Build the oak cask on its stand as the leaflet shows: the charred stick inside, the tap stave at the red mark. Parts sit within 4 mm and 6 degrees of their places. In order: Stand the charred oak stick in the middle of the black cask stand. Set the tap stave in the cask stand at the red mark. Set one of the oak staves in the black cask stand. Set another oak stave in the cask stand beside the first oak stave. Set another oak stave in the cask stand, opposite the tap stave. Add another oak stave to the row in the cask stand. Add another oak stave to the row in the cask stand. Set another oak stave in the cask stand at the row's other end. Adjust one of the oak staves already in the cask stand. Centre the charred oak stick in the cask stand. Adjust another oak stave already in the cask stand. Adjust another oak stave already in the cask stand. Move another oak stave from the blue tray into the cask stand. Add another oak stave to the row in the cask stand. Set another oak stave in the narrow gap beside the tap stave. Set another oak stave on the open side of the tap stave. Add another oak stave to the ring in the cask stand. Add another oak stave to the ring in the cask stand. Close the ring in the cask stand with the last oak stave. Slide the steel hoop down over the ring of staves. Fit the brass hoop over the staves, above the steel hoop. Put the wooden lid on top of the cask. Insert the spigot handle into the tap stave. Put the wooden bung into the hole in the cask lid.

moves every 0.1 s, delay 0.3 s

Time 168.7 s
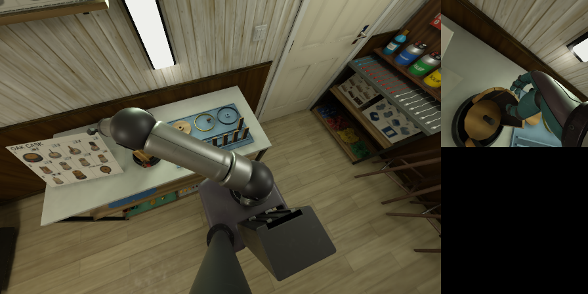C564 R381674357500600500476500597032t515523624i524570625m507570626r490541566l478539560e454570295

hold
R502505498
hold
hold
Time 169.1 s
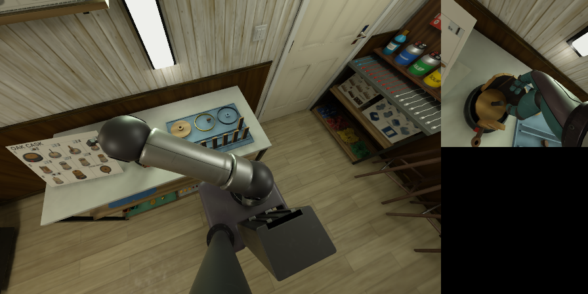C564 R384677346500600500476500597032t515523624i524570625m507570626r490541566l478539560e454568288

R501499499
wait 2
R501505499501500498500t500503500i500498500m500498499
R501512498501500496500t501506499i500497499m500496499r500500498l501501498
R500520498502500494500t500502500i500498500m500498500r500499500l501500500
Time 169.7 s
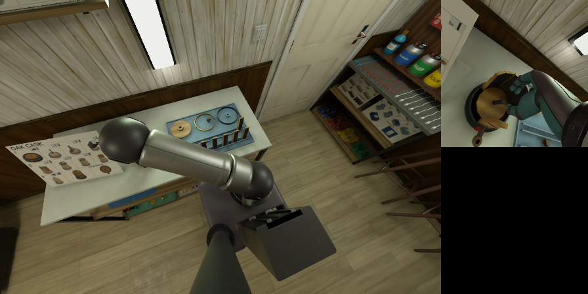C564 R384679346500600500476500597032t515523624i524570625m507570626r490541566l478539560e453569288

R500525498502500494500t500499500i500501500m500501500r500500501
R500527498i500501500l500500501
R501525498501500498500t500503500i500495500m500495500
R501520499500500499500i500496500m500495500
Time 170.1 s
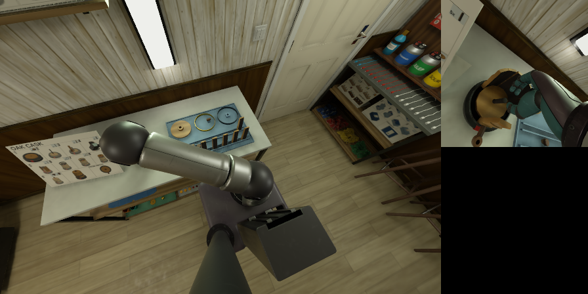C564 R384683345505600501476500597026t515527624i524568625m507568625r490540565l479539559e451572288

R501514499i500496500
R502508500t500503500i500495500m500495500
Rt500503500m500495500
Ri500495500m500495500
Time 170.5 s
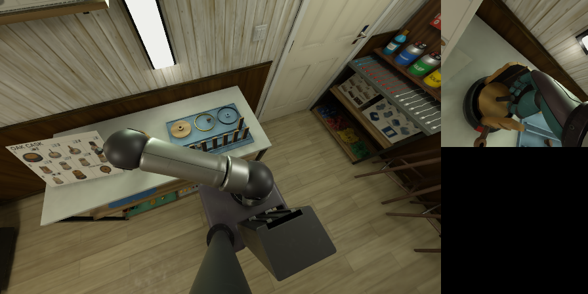C564 R384692345508600502476500597022t515528624i524565625m507564625r490540566l479539560e448579288

Rt500503500i500495500m500495500
R501499499t500503500i500495500m500495500
Rt500503500i500495500m500495500
Rt500499500i500499500m500499500
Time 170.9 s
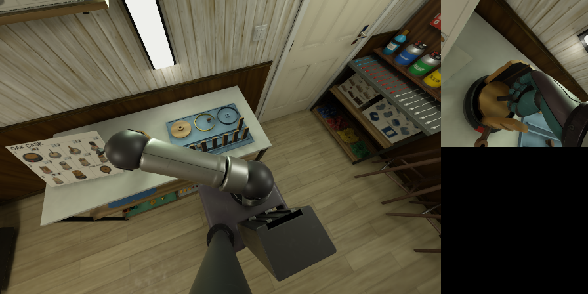C564 R384693345508600502476500597014t515531624i524560625m507559625r490540566l479539560e448581288

Rt500504499i499498499m499498499r500500499l500500499
Rt500506498m499498498r500500497l500500497
Ri499496499m500497499
Rm500497499r500500497
Rr500500497l501501498
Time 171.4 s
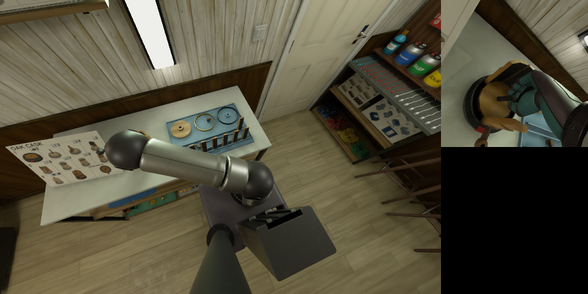C564 R384693345508600502476500597010t515532624i524557626m506556626r490540566l479539559e448581288

Rl501501498
Rr500500497l500501498
R501499500
R501499503
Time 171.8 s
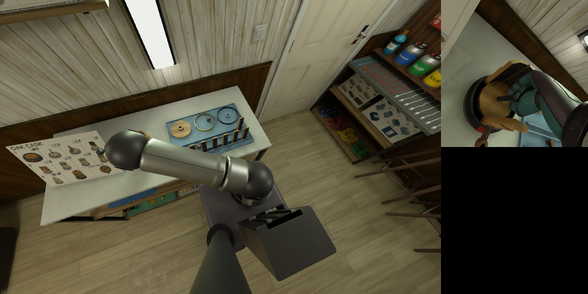C564 R384693345508600502476500597008t515533624i524557626m506556625r490540562l479540556e448581288

R500499505r499501499l500500499
R500499506
R500499505
hold
hold
